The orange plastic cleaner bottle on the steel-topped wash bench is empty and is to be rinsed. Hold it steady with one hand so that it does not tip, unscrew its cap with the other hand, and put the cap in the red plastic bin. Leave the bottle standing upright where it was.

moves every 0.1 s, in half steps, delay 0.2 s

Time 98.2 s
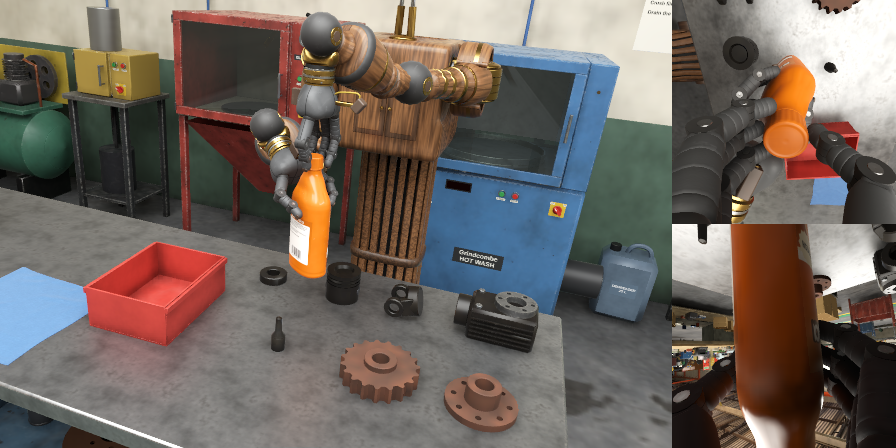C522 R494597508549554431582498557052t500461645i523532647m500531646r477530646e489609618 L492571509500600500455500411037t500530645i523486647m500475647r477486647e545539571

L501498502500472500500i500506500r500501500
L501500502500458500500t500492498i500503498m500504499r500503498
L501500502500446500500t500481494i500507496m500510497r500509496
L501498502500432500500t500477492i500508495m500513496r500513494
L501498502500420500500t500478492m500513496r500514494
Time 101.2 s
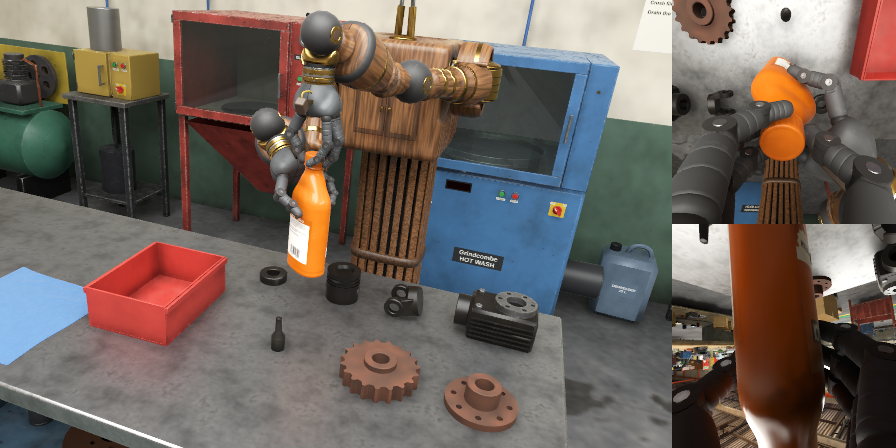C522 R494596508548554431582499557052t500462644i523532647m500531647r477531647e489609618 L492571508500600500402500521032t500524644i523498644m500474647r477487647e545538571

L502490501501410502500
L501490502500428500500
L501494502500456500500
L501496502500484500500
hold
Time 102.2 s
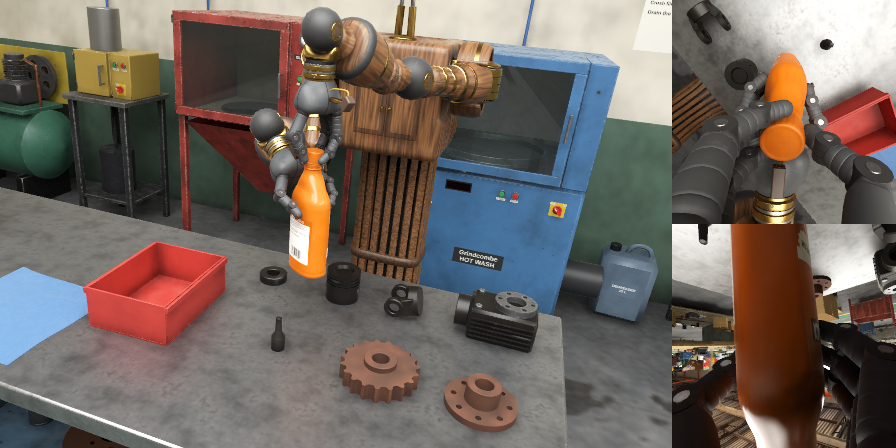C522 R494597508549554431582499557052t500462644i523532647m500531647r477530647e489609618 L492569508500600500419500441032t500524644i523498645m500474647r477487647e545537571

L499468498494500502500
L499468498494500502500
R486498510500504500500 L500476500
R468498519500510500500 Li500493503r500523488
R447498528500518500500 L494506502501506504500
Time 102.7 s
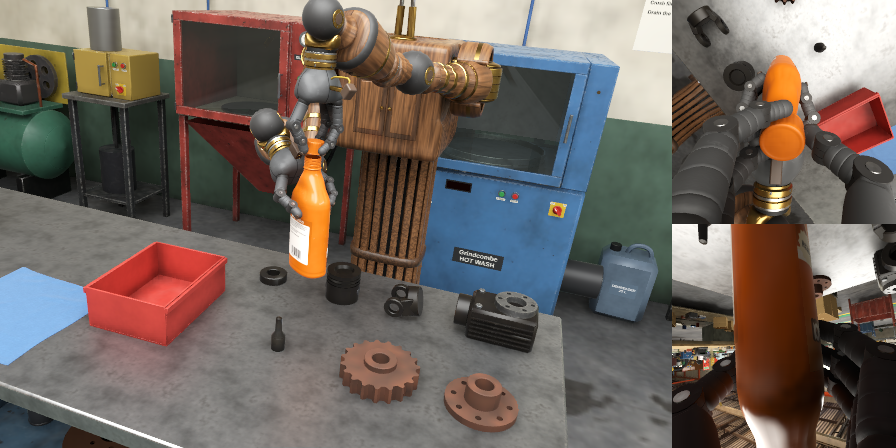C522 R493597508548554431582498557052t500462644i523532647m500531647r477530647e488610618 L492562508499600496419497441032t500524644i523498645m500474647r477487647e546532571

R431498537500524500500 L488518501502514508500
R417498545500532500500 L486528502504520509500
R408498551500538500500 L484532502505524511500
R404498552500542500500 L480536503505528513500
R404498552501546502500 L476542502504532515500
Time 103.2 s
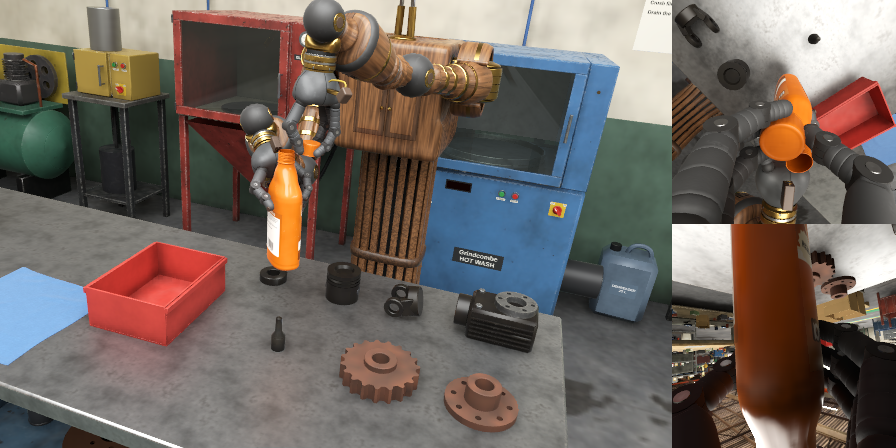C522 R474597517531554422593498536052t500462644i523532647m500531647r477530647e479617629 L490567508493600499413494451032t500524644i523498645m500474647r477487647e546537570

R406498552501548502500 L472548503503536520500
R409498549500548500500 L472552505504538522500i500492503m500523491r500523488
R413498546500548500500 L472552505504538524500
R414498543500550500500 L470550506503538526500
R416498543501550502500 L471550508499536527500
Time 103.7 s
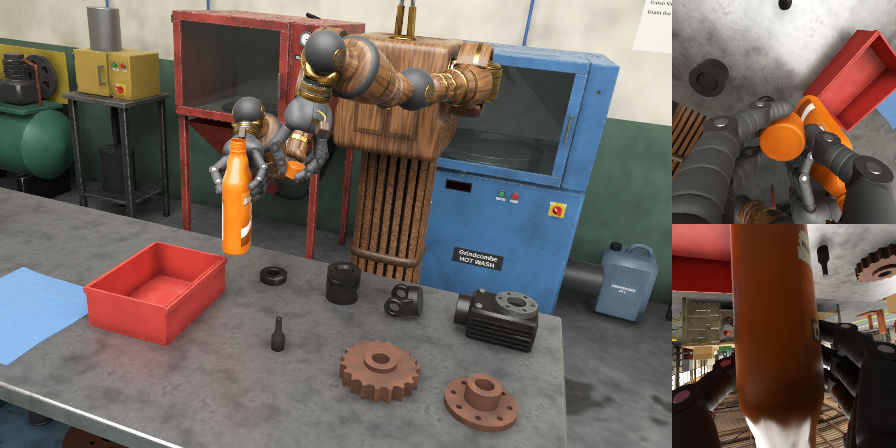C522 R447597531495554416600498493052t500462644i523532647m500531647r477530647e470622642 L482580509477597508404479481032t500524644i523498645m500475647r477487647e547545569

R418498542501548502500 L473550509497534528500
R420498542500548500500 L473548509497534528500i500491504
R420498542502550499500 L473546509496534530500
R419498540502550501500 L474546511494532531500
R419498540501550502500 L476546510492528531500
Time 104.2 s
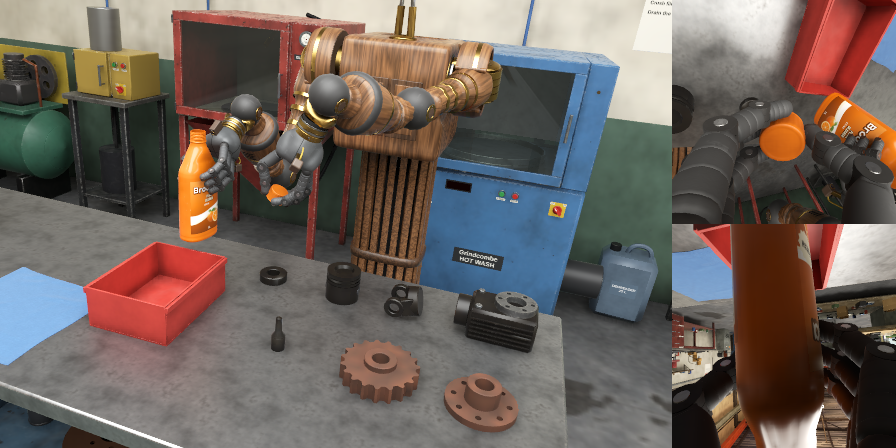C522 R423597543458554427586498449052t500462644i523532647m500531647r477530647e465623646 L473594511458589518412455514032t500524644i523498645m500474647r477487647e549556568

R419498540500550500500 L479542508492526531500
R418498540502548499500 L479540508490526532500
R417498538502548499500 L482536509489522530500
R415498539501550502500 L486534508489518528500
R414500541501550502500 L489528505488514526500
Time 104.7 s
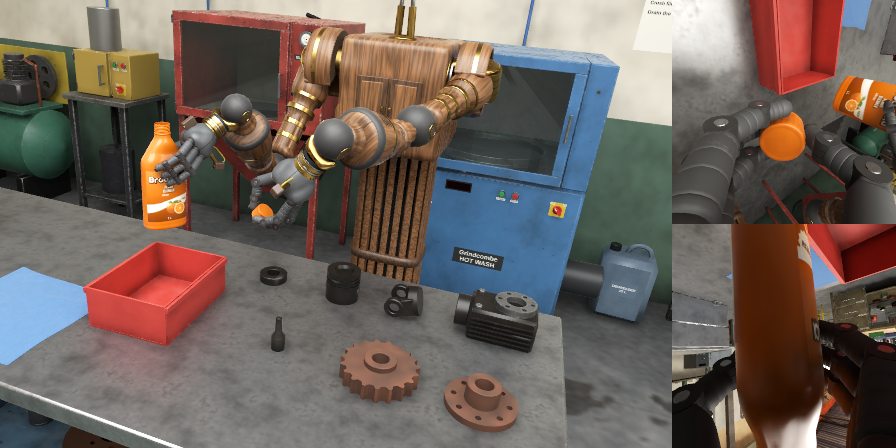C522 R400596554430554454554498416052t500462644i523532647m500531647r477530647e458619644 L466606514439575525436434540032t500524644i523497645m500474647r477487647e552567569

R412502542502548499500 L491524504489510521500
R408506545502548499500 L493520504492508517500
R405512546500548500500 L495514503493506514500
R406526543500548500500 L497508503496504509500
R410540542500546500500 L500502500
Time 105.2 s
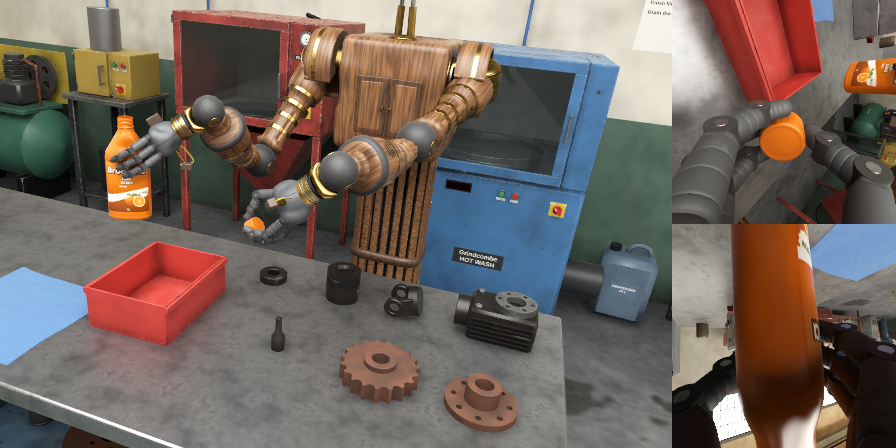C522 R374598567416554491510499401052t500462644i523532647m500531647r477530647e447611640 L463613515428564526455428553032t500524644i523497645m500474647r477487647e554575571

R423558537500540500500
R439574528502536499500
R463578518502530499500
R484572508500522500500
R496554501500512500500 Lt500475490r500524488
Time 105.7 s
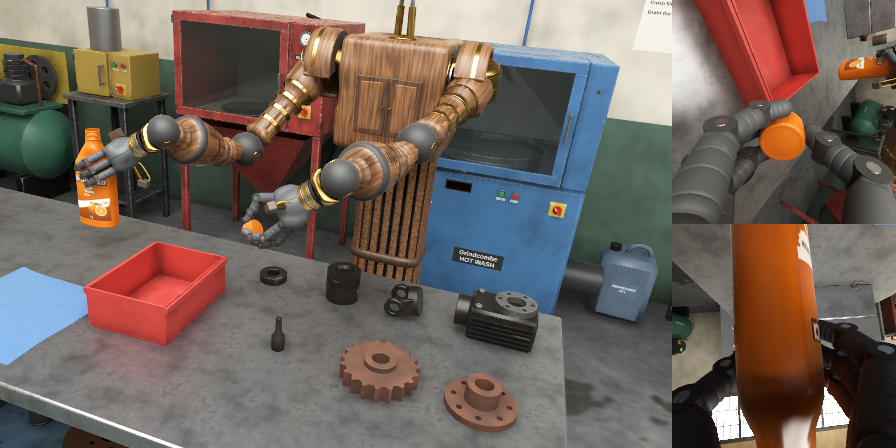C522 R353613577419554524471499404052t500462644i523532647m500531647r477530647e442603634 L463613515426562526458427554032t500524644i523497645m500474647r477487647e554575571

R500532500
R502518501
R502512501
R502506499
hold
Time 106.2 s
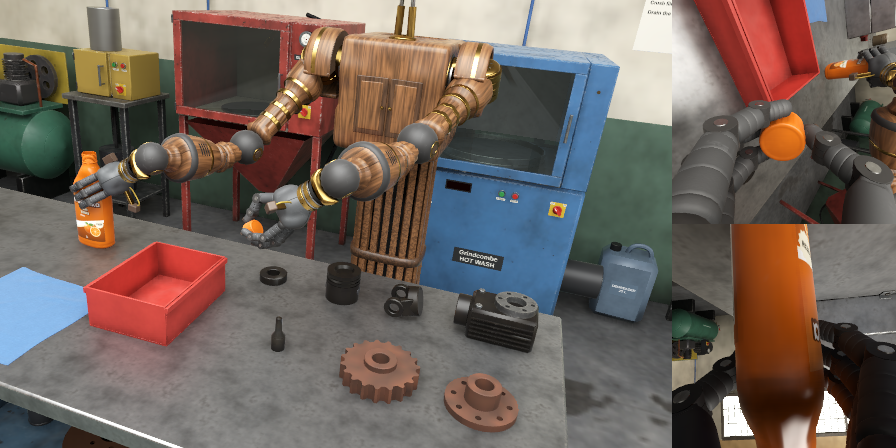C522 R351625578421554530463499407052t500462644i523532647m500531647r477530647e443602633 L463613515426562526458427554032t500525644i523497645m500474647r477488647e554575571

hold
Lm500524490r500524487
Rt500523495i500486497m500487497r500488497
Rt500510499i500494499m500494499r500495499
R502496501t500499500i500501500m500501500r500501500
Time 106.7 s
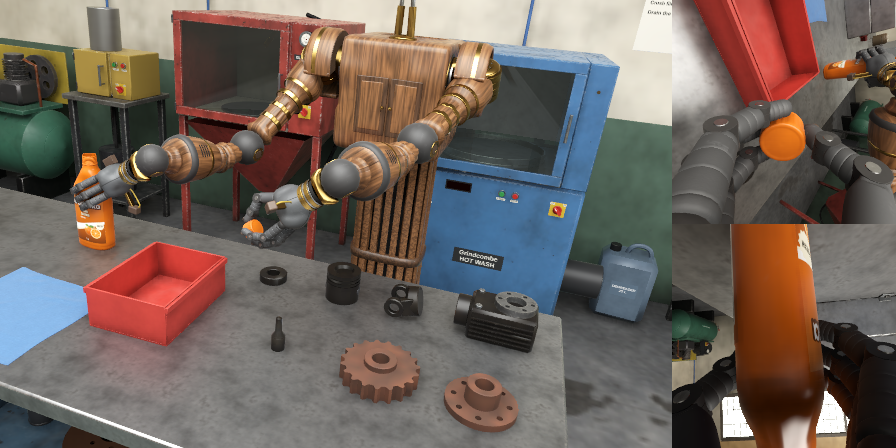C522 R351625578421554530464499407052t500462644i523532647m500531647r477530647e443602632 L463613515426562526458427554032t500525644i523497645m500475646r477488646e554575571

Rt500498500i500502500m500502500r500502500
Rt500498500i500503500m500503500r500503500
Rt500497500i500504500m500504500r500504500
Rt500491500i500512500m500512500r500514500
R500498500t500481500i500518500m500519500r500521500
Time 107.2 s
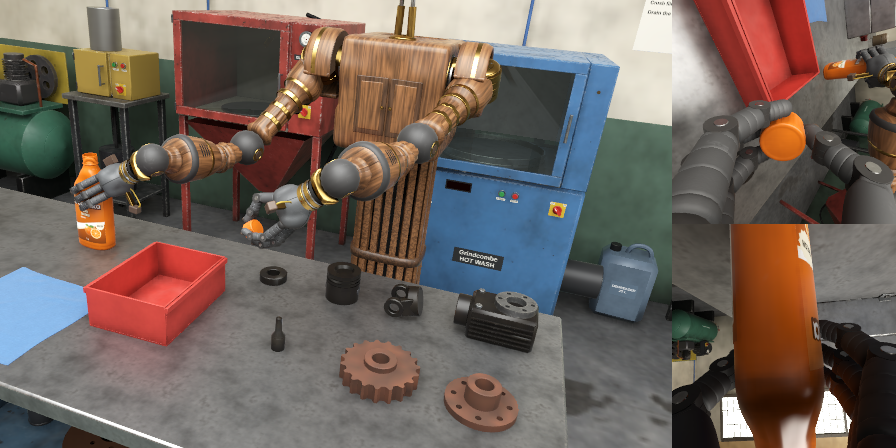C522 R351625578421554530464499407059t500458645i523536647m500535647r477534647e443602633 L463613515426562526458427554032t500525644i523497645m500475646r477488646e554575571

R500498500t500486500r500517500
R511492495t500493500
R526484489t500499500 L501500502
R543474482t500501500
R558462478
